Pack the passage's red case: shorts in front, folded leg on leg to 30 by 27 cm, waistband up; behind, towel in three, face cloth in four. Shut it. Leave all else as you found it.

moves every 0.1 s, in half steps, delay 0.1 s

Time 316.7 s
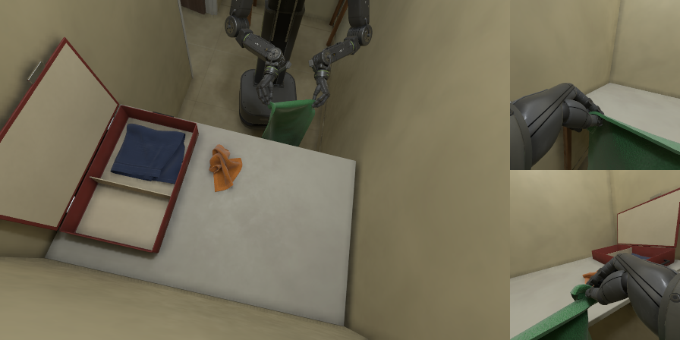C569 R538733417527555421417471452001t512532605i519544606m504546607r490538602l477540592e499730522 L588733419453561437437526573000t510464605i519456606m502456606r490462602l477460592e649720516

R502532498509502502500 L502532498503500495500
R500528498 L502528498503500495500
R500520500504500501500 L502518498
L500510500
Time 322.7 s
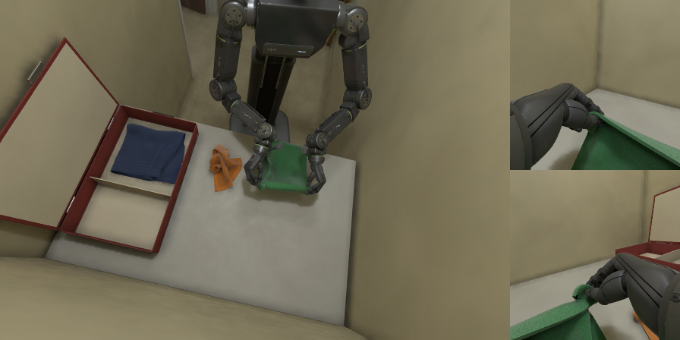C569 R528740327526559423417472451001t512532605i519544606m504546607r490538602l477540592e488731431 L578740321455564438438526574000t510464605i519456606m502456606r490462602l477460592e633718423

hold
hold
hold
hold
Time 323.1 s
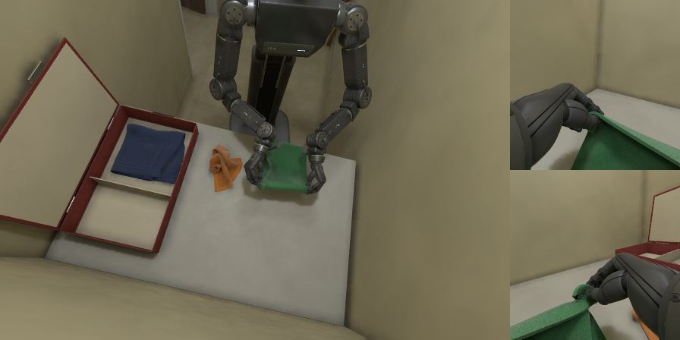C569 R528740327526559423417472451001t512532605i519544606m504546607r490538602l477540592e488731431 L578740321455564438438527574000t510464605i519456606m502456606r490462602l477460592e633718423

hold
hold
hold
hold
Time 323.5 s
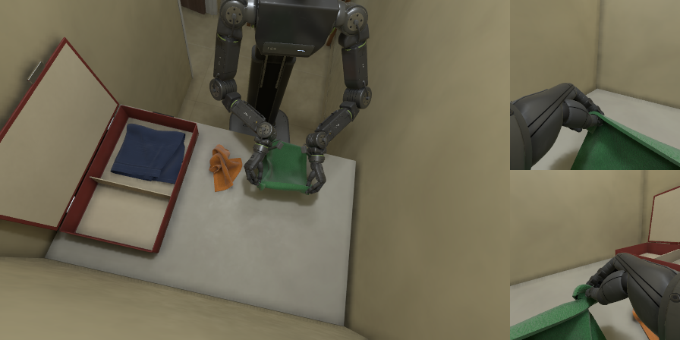C569 R528740327526559423417472451001t512532605i519544606m504546607r490538602l477540592e488731431 L578740321455564438438527574000t510464605i519456606m502456606r490462602l477460592e633718423

hold
hold
hold
hold
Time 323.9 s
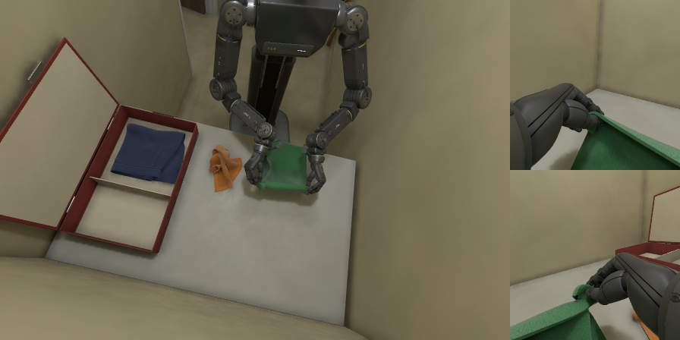C569 R528740327526559423417472451001t512532605i519544606m504546607r490538602l477540592e488731431 L578740321455564438438527574000t510464605i519456606m502456606r490462602l477460592e633718423

hold
hold
hold
hold
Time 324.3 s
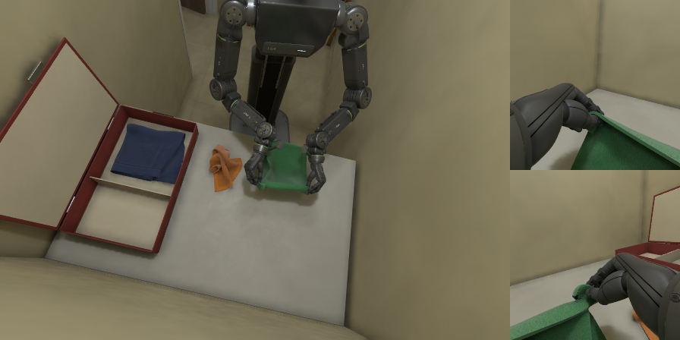C569 R528740327526559423417472451001t512532605i519544606m504546607r490538602l477540592e488731431 L578740321455564438438527574000t510464605i519456606m502456606r490462602l477460592e633718423

hold
hold
hold
hold
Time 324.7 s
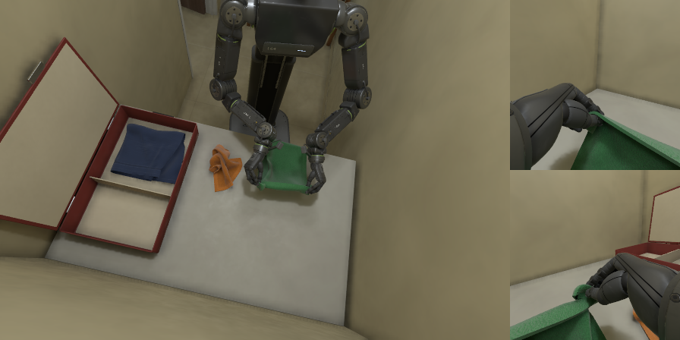C569 R528740327526559423417472451001t512532605i519544606m504546607r490538602l477540592e488731431 L578740321455564438438527574000t510464605i519456606m502456606r490462602l477460592e633718423

hold
hold
hold
hold
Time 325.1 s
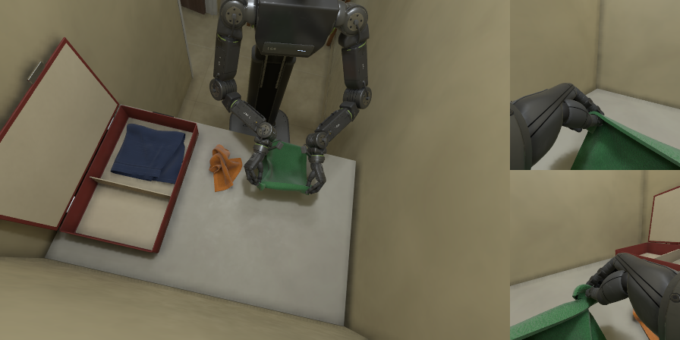C569 R528740327526559423417472451001t512532605i519544606m504546607r490538602l477540592e488731431 L578740321455564438438527574000t510464605i519456606m502456606r490462602l477460592e633718423

hold
hold
hold
hold
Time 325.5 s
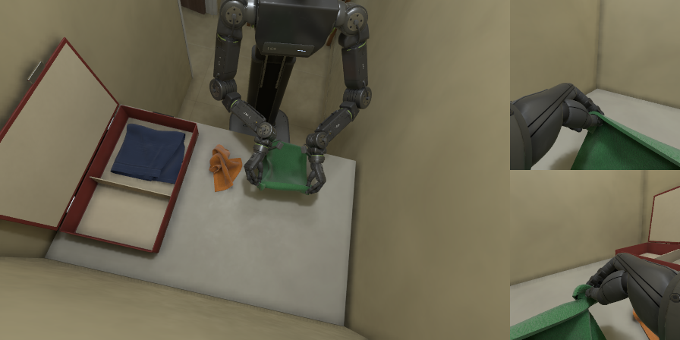C569 R528740327526559423417472451001t512532605i519544606m504546607r490538602l477540592e488731431 L578740321455564438438527574000t510464605i519456606m502456606r490462602l477460592e633718423

hold
hold
hold
hold
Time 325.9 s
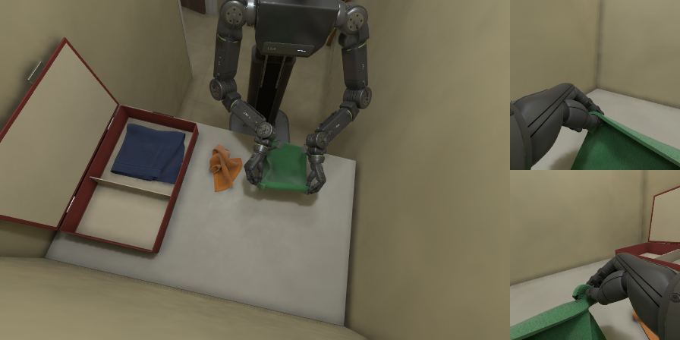C569 R528740327526559423417472451001t512532605i519544606m504546607r490538602l477540592e488731431 L578740321455564438438527574000t510464605i519456606m502456606r490462602l477460592e633718423

hold
hold
hold
hold
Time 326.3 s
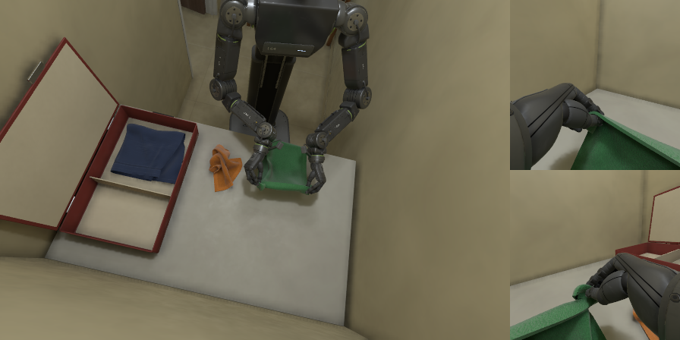C569 R528740327526559423417472451001t512532605i519544606m504546607r490538602l477540592e488731431 L578740321455564438438527574000t510464605i519456606m502456606r490462602l477460592e633718423

B501500500
B507499500
B517497500
B529494500
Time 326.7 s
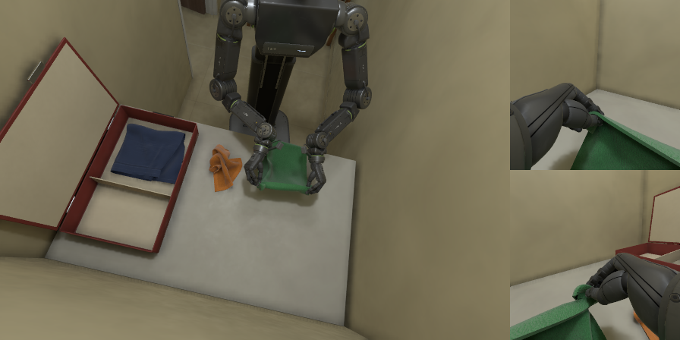C569 R528739326526558423417472451001t512532605i519544606m504546607r490538602l477540592e488731430 L578739320455564438438527573000t510464605i519456606m502456606r490462602l477460592e632718422

B539492500
B546491500
B551490500
B553490500
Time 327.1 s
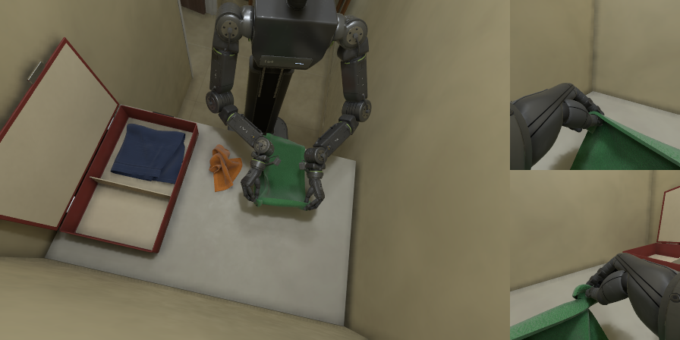C569 R525740308526559423417472451001t512532605i519544606m504546607r490538602l477540592e485731414 L575740302455564438438527574000t510464605i519456606m502456606r490462602l477460592e630718406

B551490500
B547491500
B541492500
B532494500
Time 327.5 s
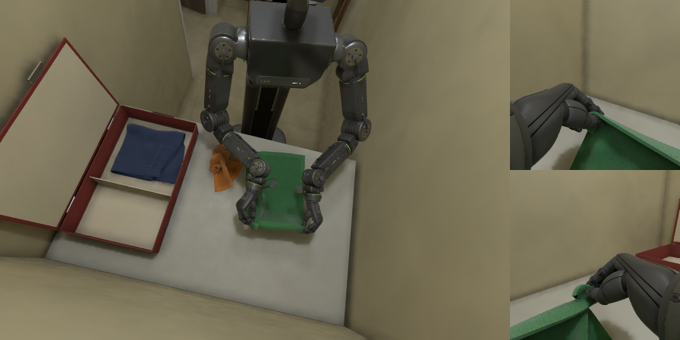C569 R521740286526559423417472451001t512532605i519544606m504546607r490538602l477540592e481731392 L571740280455564438438526574000t510464605i519456606m502456606r490462602l477460592e626718384

B521496500
B510498500
hold
hold
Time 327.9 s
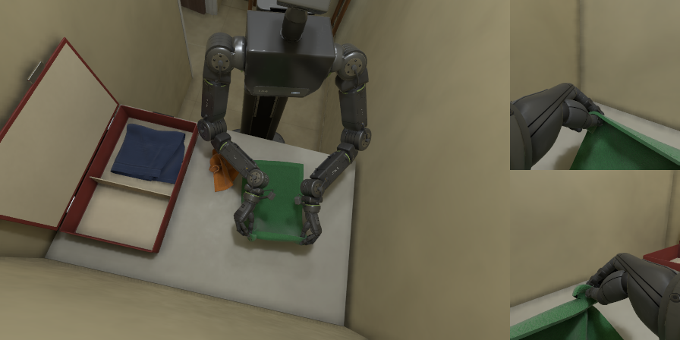C569 R520740278526559423417472451001t512532605i519544606m504546607r490538602l477540592e480731382 L570740272455564438438526574000t510464605i519456606m502456606r490462602l477460592e625718374

hold
hold
hold
hold
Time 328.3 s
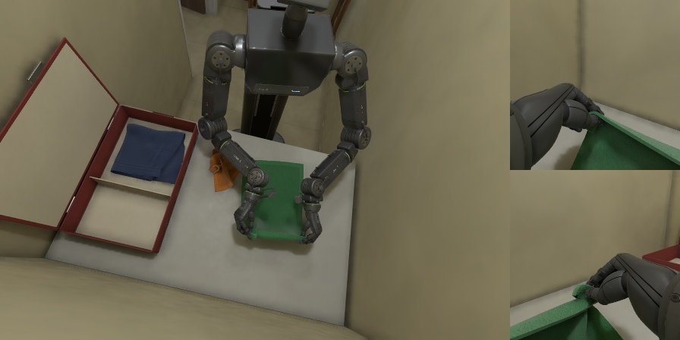C569 R520740279526559423417472451001t512532605i519544606m504546607r490538602l477540592e480731382 L570740273455564438438527574000t510464605i519456606m502456606r490462602l477460592e625718374

hold
hold
hold
hold
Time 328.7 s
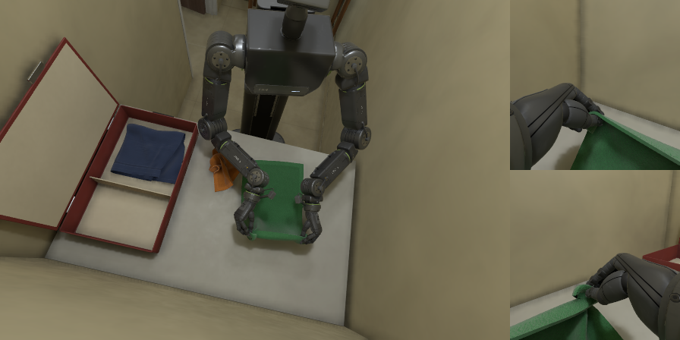C569 R520740279526559423417472451001t512532605i519544606m504546607r490538602l477540592e480731382 L570740273455564438438527573000t510464605i519456606m502456606r490462602l477460592e625718374

R499506504 L501504504
R499514506 L501508506
R500522510 L502514510
R502526510 L502516510
R502530512 L502520512
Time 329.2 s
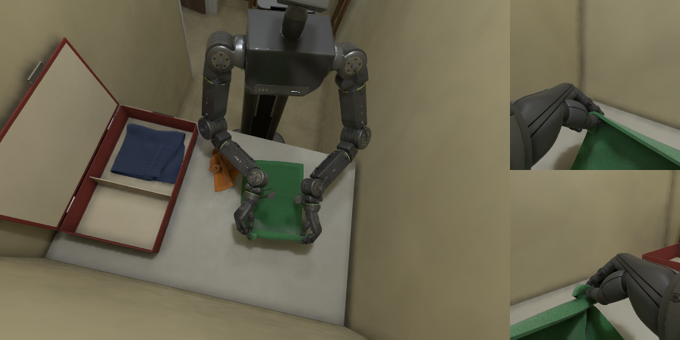C569 R520741279526559423418472451001t512532605i519544606m504546607r490538602l477540592e480731383 L570741273455564438438527574000t510464605i519456606m502456606r490462602l477460592e625719375

R500530512 L505520513
R501528514 L505520515
R501524514 L505520517
R501518516500504498500 L504520520
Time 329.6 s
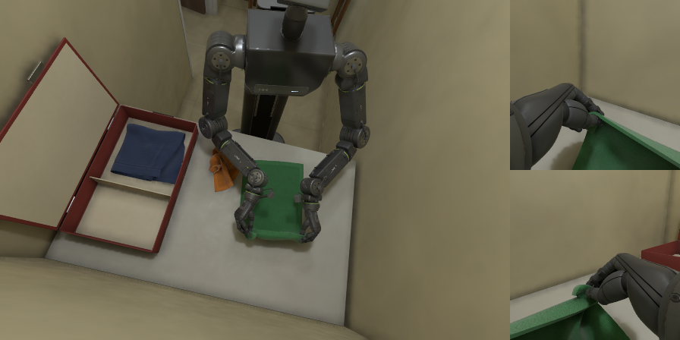C569 R520746281526559423417472451001t512532605i519544606m504546607r490538602l477540592e480732385 L571744275455564438438527573000t510464605i519456606m502456606r490462602l477460592e625720377

R501512516502508498500 L504518520
R501510516501510496500 L504516522
R501508516501512496500 L504514522
R501508516501512496500 L504512524
